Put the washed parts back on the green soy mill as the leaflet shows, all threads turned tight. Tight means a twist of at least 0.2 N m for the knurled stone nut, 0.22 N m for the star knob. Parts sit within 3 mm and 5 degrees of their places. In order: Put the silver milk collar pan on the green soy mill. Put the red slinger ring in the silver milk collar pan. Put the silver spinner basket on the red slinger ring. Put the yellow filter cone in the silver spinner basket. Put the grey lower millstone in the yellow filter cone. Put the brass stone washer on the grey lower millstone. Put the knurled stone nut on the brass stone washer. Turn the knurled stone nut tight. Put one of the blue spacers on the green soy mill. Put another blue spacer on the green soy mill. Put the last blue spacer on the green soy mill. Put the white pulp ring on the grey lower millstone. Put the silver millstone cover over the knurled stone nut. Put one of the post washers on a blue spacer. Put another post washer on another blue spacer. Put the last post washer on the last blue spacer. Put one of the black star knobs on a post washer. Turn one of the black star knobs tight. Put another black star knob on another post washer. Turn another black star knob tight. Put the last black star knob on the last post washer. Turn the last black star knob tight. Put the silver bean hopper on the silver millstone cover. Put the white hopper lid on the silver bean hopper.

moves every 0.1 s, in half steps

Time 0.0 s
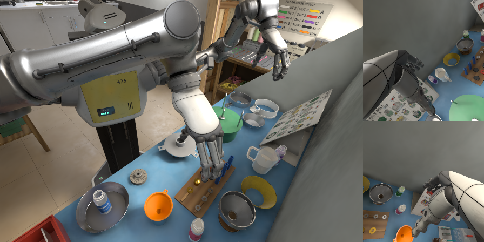C540 R518578312500600500549500413104t509490633i525612635m507613635r489613631e424542305 L589568413500600500451500587104t509510633i525388635m507387635r489387631e561577496

R496498502 L496498502
hold
Rr500489501
Rr499455493
Ri501500500r499437468
Rr500447443
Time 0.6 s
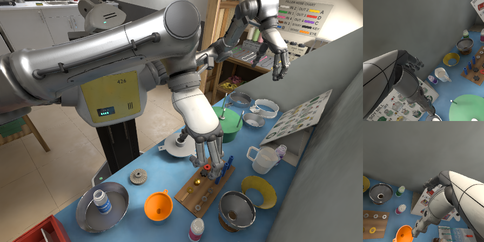C540 R518578313500600500549500413104t509490633i525612635m507613635r488555611e424542305 L589568413500600500451500587104t509510633i525388635m507387635r489387631e561577496

Rr500476450
Rr501496473
hold
hold
B499502502
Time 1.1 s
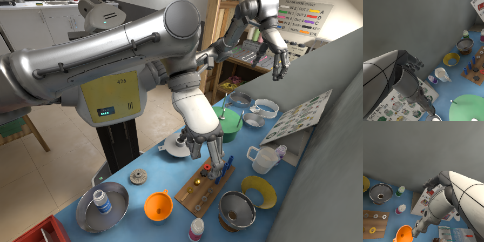C540 R518578313500600500549500413104t509490633i526612635m507613635r489543572e424542305 L589568413500600500451500587104t509510633i525388635m507387635r489387631e561577496

B498507508
B496515516
B493523524
B490530531
B488536537
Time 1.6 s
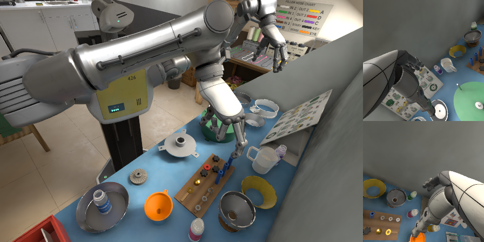C540 R535578330500600500556500417104t509490633i526612635m507613635r489543572e440542313 L598568436500600500444500583104t509510633i525388635m507387635r489387631e562578513

B486542544
B484547550
B482551554
B481555558
B480557561
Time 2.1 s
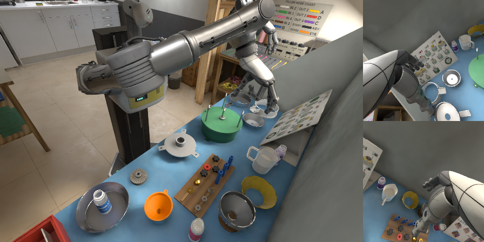C540 R571578378500600500572500430104t509490633i526612635m507613635r489543572e479542340 L611568494500600500428500570104t509510633i525388635m507387635r489387631e561578560

B479559563
B478560564
B479560564
B479559563
B480557560
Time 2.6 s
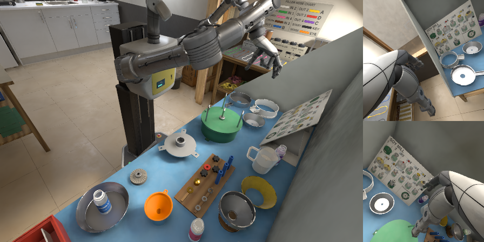C540 R600578442499600500586500449104t509490633i526612635m507613635r489543572e519542384 L611568565500600500414500551104t509510633i525388635m507387635r489387631e546577617

B481554557
B483550553
L496496496 B484545548
B486540543
B489534536
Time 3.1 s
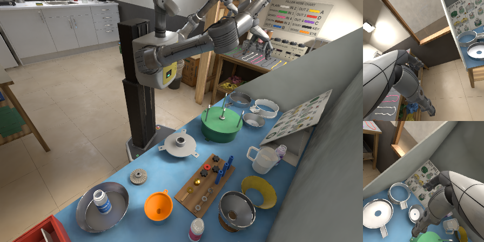C540 R611578496500600500594500466104t509490633i526612635m507613635r489543572e543542425 L599568618500600500406500534104t509510633i525388635m507387635r489387631e525577660

B492527529
B494520522
B496513514
hold
hold
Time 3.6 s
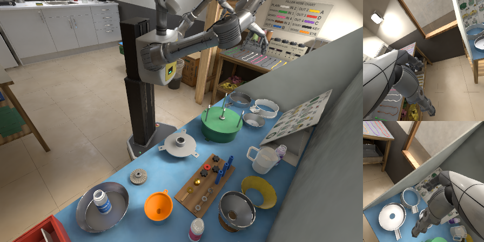C540 R612578512500600500596500472104t509490633i526612635m507613635r489543572e550542441 L594568634500600499404500528104t509510633i525388635m507387635r489387631e515577674

hold
hold
hold
hold
hold
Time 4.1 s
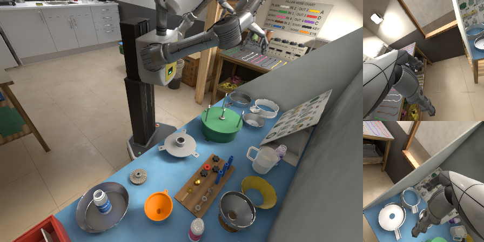C540 R612578512500600500596500472104t509490633i526612635m507613635r489543572e550542441 L594568634500600500404500528104t509510633i525388635m507387635r489387631e515577674

hold
R494512495502514502500t500503501i500498501m500499500
R490526499502532504500t501507501i500495501m500495500
R488540501502546504500t502510501i500491501m500492500
R488548501503554506500t502510500i500492499m500490500e505492543
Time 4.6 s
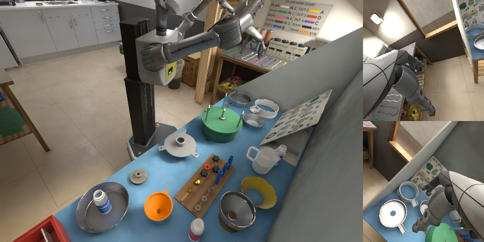C540 R610585512497600502585504447089t510499634i525602638m506606635r489543572e552543445 L594568634500600500404500528104t509510633i525388635m507387635r489387631e515577674

R486554497503558506500t501509499i500497498m500489500e499478546
R485552494504562504500t501509500m500489500e497474550
R482554496506562505500t502509500i500497499m500489500e499482550
R484554496508562505500t502510500i500493500m500489500e501494546
R484554496508562505500t502510500i500490500m500489500e508508539
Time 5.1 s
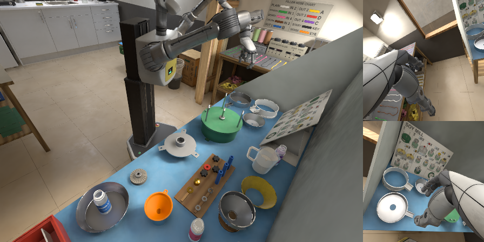C540 R607600512496599510542511410062t512513634i525595636m506589635r489543572e551538457 L594568634500600500404500528104t509510633i525388635m507387635r489387631e515577674

R484554496508562503500t502510500i500490500m500489500e511516531
R484554496508562503500t501509500i500490500m500490500e511520525
R484554496508562501500t501509500i500490500m500490500 L496498500
R482554496508562501500t501508500i500489500m500495500
R484556496508562499500t500502500i500489500m500496500
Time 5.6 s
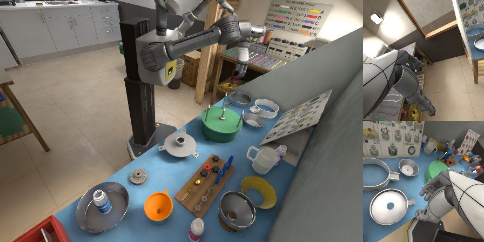C540 R603616512503598518484519403033t515527634i525578636m506575635r489543572e555545461 L594568634500600500404500528104t509510633i525388635m507387635r489387631e515577674

R484556496508562499500t500502500i500495500
R484556496508562497500t500499500i500499500
R486556497508562497500t500506499i500498499m500497499r501500499
R486556499506562497500t500501500i500498500m501500500r501500500
R488556499507562495500t500501500m500499500
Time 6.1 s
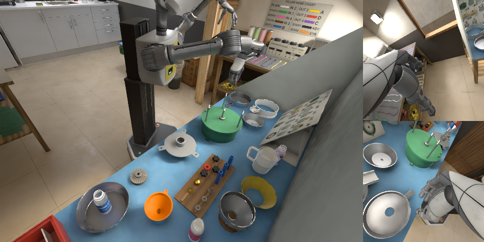C540 R601632512518597518434526430027t515529634i525573635m507572635r490543571e559557457 L594568634500600500404500528104t509510633i525388635m507387635r489387631e515577674

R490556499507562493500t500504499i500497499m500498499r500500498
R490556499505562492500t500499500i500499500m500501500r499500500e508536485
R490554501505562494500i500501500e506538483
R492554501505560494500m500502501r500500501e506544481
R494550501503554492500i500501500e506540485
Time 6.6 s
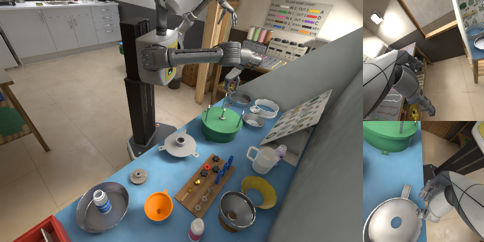C540 R600647512532594507408533478028t515528634i525573635m507573635r489543571e561567451 L594568634500600500404500528104t509510633i525388635m507387635r489387631e515577674

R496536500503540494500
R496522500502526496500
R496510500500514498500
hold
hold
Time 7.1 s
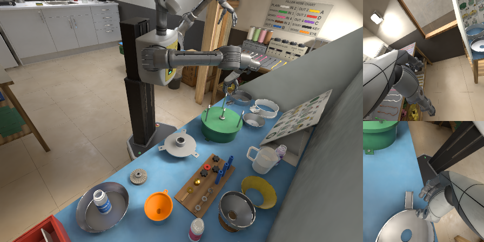C540 R600652512535593501407535495029t515528634i526573635m507573635r489543571e561571450 L594568634500600500404500528104t509510633i525388635m507387635r489387631e515577674

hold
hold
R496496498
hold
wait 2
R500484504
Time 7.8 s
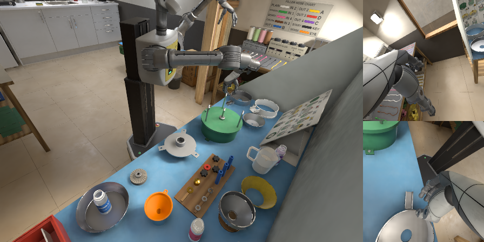C540 R600651512535594501407535495029t515528634i526573635m507573635r489543571e561571449 L594568634500600500404500528104t509510633i525388635m507387635r489387631e515577674

R503474512
R508488523502500498500
R513508530
R511516527
R506512519
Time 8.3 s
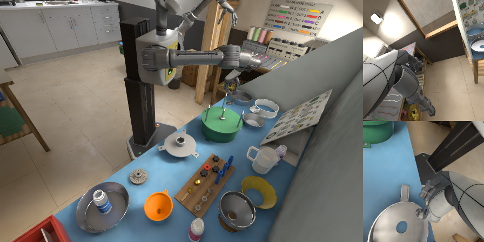C540 R603651518536593502407536495029t515528634i526573635m507573635r489543571e562572455 L594568634500600500404500528104t509510633i525388635m507387635r489387631e515577674

R501506508
R498500502
hold
hold
R498510498
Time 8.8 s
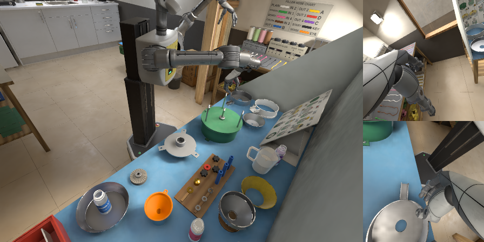C540 R603652519536593502407536495029t515528634i526573635m507573635r489543571e562573457 L594568634500600500404500528104t509510633i525388635m507387635r489387631e515577674

R498522498
R500532498
R500536500
R498538500
R496536498
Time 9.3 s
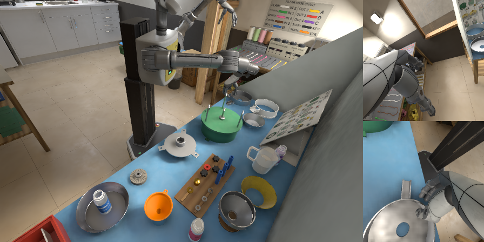C540 R603662519536593502407536495029t515528634i526573635m507573635r489543571e563578458 L594568634500600500404500528104t509510633i525388635m507387635r489387631e515577674

R496526498
R498516500
R498508500
hold
R496500498
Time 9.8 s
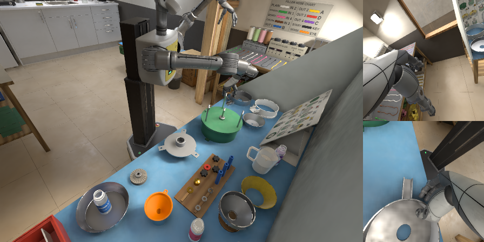C540 R603665519536593502407536495029t515528634i526573635m507573635r489543571e563581458 L594568634500600500404500528104t509510633i525388635m507387635r489387631e515577674

Rt500501500i500499500m500498500
Rt501504500i500496500m500495500
Ri500496500m500495500
Rt501504500i500496500m500495500
Rt500503500i500496500m500495499
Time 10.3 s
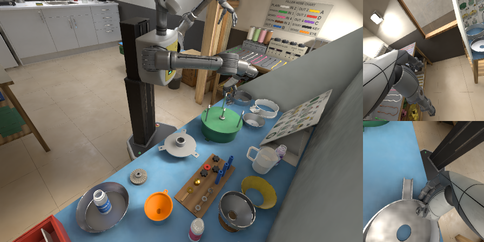C540 R603666519536593502407536495019t516533634i526568635m507567636r489543571e563581458 L594568634500600500404500528104t509510633i525388635m507387635r489387631e515577674

Rt500503500i500496500m500495499
Rt500503500i500495500m500495500
Rt500503500i500495500m500496500
Rt500503500i500495500m500496500
Rt500503500i500495500m500495500
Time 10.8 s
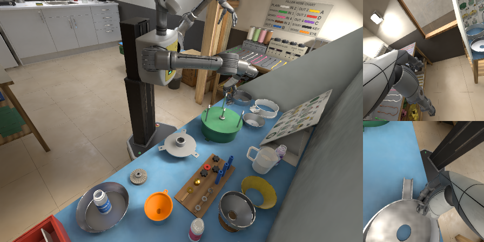C540 R603666519536593502407536495007t516537634i526561635m507560635r489543571e563581458 L594568634500600500404500528104t509510633i525388635m507387635r489387631e515577674

Rt500503500i500495500
Rt500503501i500495500m500501500
Rt501503501i500496500
Rt500503499i499498499m500497499
Rt501512495i498495497m500492497r500500498
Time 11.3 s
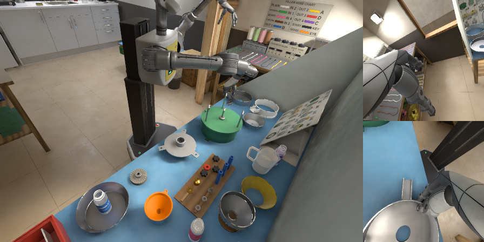C540 R603665519536593502407536495002t517539635i526557636m507558635r489543571e563581458 L594568634500600500404500528104t509510633i525388635m507387635r489387631e515577674

Rt502520491i497491495m499489495r500500497
R498496500t502521491i498490495m499490495r500500497
R498492500t502520492i498490496m499490495r500500497
R498486500t502520492r500500497
R496478498t502520492r500500497
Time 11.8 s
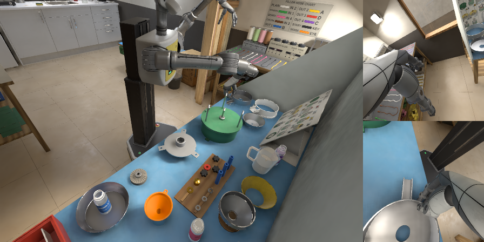C540 R603664519536593502407536495000t517541634i525555635m507557635r489543566e563581458 L594568634500600500404500528104t509510633i525388635m507387635r489387631e515577674

R496468498t502520492r500500497
R498458500t502520492r500501497
R498452500t501520492r500501497
R496452498t501520492i498491496
R496460498t501520492r500501498
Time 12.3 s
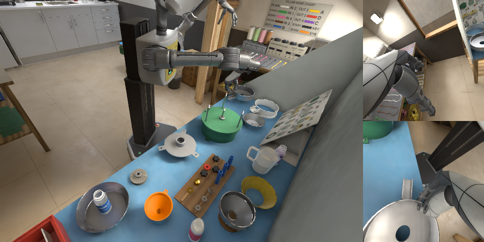C540 R603653519536593502407536495000t517541634i526555635m507557635r489544562e563575457 L594568634500600500404500528104t509510633i525388635m507387635r489387631e515577674

R498476500t501520492
Rt501520492r500501499
Rt501520492i497492497r500502499
Rt501520492
R496492498498502498500t501520492
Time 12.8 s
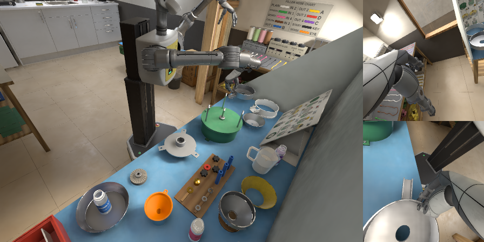C540 R603652519535593502407536495000t517541634i525556635m507557635r489547560e563573457 L594568634500600500404500528104t509510633i525388635m507387635r489387631e515577674

R496472498498508498500t501520492i498491496
R498450500500516498500t501520492
R498428500500522498500t501520492
R498412500500528498500t501520492
R496398502500532498500t501521492m499490495
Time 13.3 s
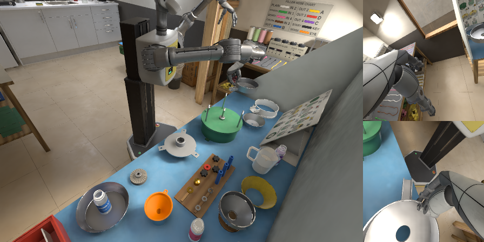C540 R603635519536593495408536513000t517541634i525555635m507557635r489547560e561565456 L594568634500600500404500528104t509510633i525388635m507387635r489387631e515577674

R494394497500534498500t501521492
R488394483500534500500t501520492
R478404465500534500500t501520492e476442465
R464424444500534498500t501520492i498492497e468446438
R452446424500534498500t501520492e463456416
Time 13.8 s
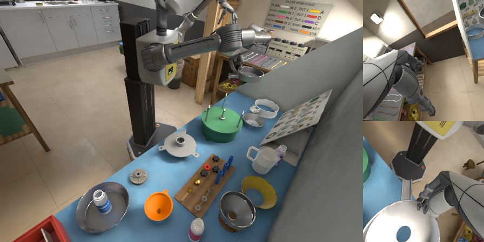C540 R597610510533593484417537542000t517541634i525555635m507557635r489547560e554549446 L594568634500600500404500528104t509510633i525388635m507387635r489387631e515577674

R445470412500534500500t501520492e460470405
R443486409500536502500t501520492e454478405
R444496407500536502500t501520492e448484406
R441500409500534500500t501520492e444488407
R442502407500534500500t501520492e437492409
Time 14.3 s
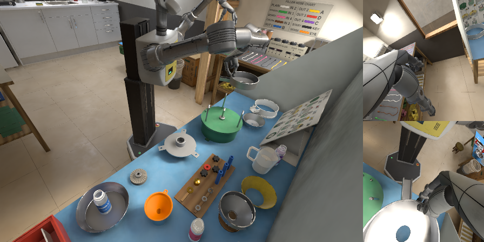C540 R582608485526593475435536567000t517541634i526555635m507557635r489547560e540543419 L594568634500600500404500528104t509510633i525388635m507387635r489387631e515577674

R442500407500536502500t501520492e433494414
R442500407500536502500t501520492e428496422
R444500407498534500500t501520492e422498425
R445502410498532500500t501520492e419500431
R449506416500532502500t501520492e422504439
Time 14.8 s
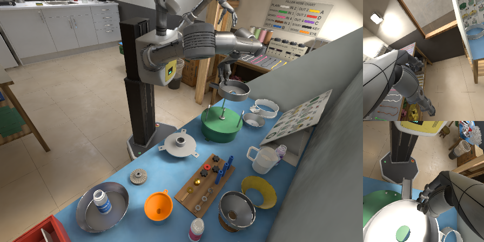C540 R566609460516594468460535585000t517541634i526555635m507557635r489547560e518542397 L594568634500600500404500528104t509510633i525388635m507387635r489387631e515577674

R459520435500528502500t501520492
R473536455498520500500t500520492
R486552478498510500500t500520492
R495562493t500520492
R498564500t500520492
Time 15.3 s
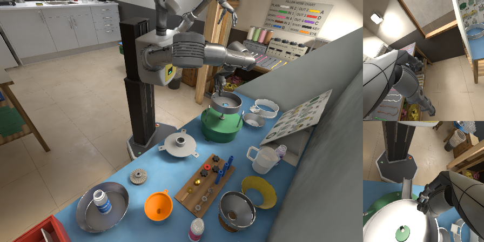C540 R562622452511594467471535589000t517541634i526556635m507556635r489547560e509547388 L594568634500600500404500528104t509510633i525388635m507387635r489387631e515577674

R498562500t500520492
R496558500t500520492
R496552498t500520492
R496538498t500520492
R496522500t500520492m498489495e510504505
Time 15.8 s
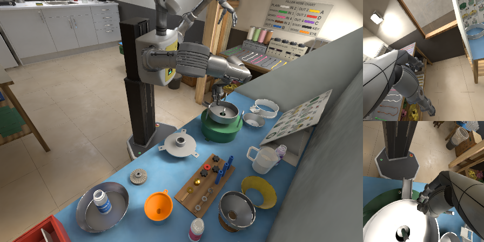C540 R561636452511594467471535589000t517541634i526555635m507556635r489547560e513553388 L594568634500600500404500528104t509510633i525388635m507387635r489387631e515577674

R498512500t500520492
R498506500t500521492m499490495
Rt500521492
Rt500521492
R498498500t500521492
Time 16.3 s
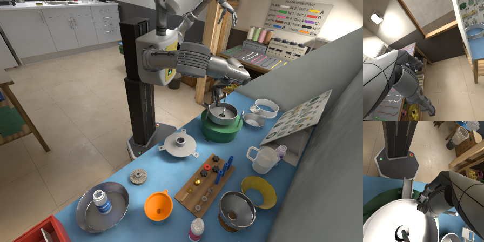C540 R561638452511594467471535589000t517541634i526556635m506556635r489547560e514554388 L594568634500600500404500528104t509510633i525388635m507387635r489387631e515577674

R498498500498502500500t500521492
Rt500521492
Rt500521492i498492497
R496498500498498500500t500520492
R498498500498496500500t500520491
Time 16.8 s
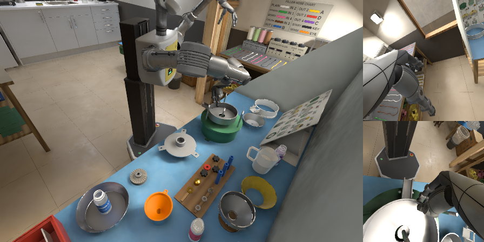C540 R561638452511593466470536589000t517541634i526556635m506556635r489547560e514553388 L594568634500600500404500528104t509510633i525388635m507387635r489387631e515577674

R500498500500494500500t500520491
R498504500500494500500t500520491
R498510500t499521492
R498508500t499521492
R496506498t499521492
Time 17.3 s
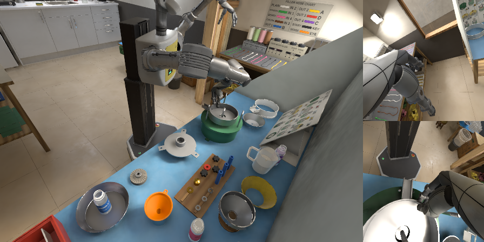C540 R562640453512594467468535588000t517541634i526555635m506556635r489547560e515555389 L594568634500600500404500528104t509510633i525388635m507387635r489387631e515577674

R496506498t499521492i498493497
R496506500t499521492
R498504500t499521492
R498504500t499521492
R498506498t499520492
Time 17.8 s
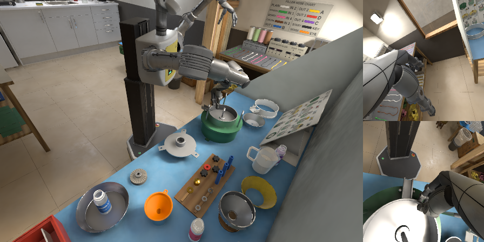C540 R562642453512594467467535588000t517541634i525556635m506556635r489547560e516556388 L594568634500600500404500528104t509510633i525388635m507387635r489387631e515577674

R498504498t499520492
R498502500t499520492
Rt499520492
Rt499521492
Rt499520492
Rt499520492
Rt499521492
Rt499521492
Rt498521492
Rt498521492
Rt498521491
Rt498521491
Rt498521491
R498500498t499511496i499496498m500495497
Rt500500501i500500501m500499500
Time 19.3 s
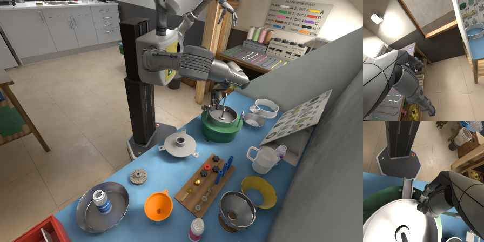C540 R562643453512594467468535588000t517540634i525556635m507556635r489547560e516556388 L594568634500600500404500528104t509510633i525388635m507387635r489387631e515577674

Rt500499500i500501500m500501500
hold
Rt500500499i500501499m500502500
Ri500502500m500502500
Rt499496500i500506500m500506500
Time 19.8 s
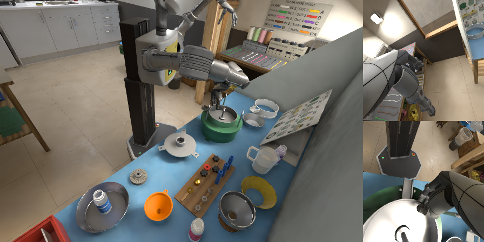C540 R562643452512593466468536588004t517538634i526558635m507558635r489547560e516556389 L594568634500600500404500528104t509510633i525388635m507387635r489387631e515577674

Rt499491500i500511500m500510500r500498505
Rt499491500i500511500m500511500
Rt499495500r500499506
Rt500499500r500499506
Rt500501500r500499505
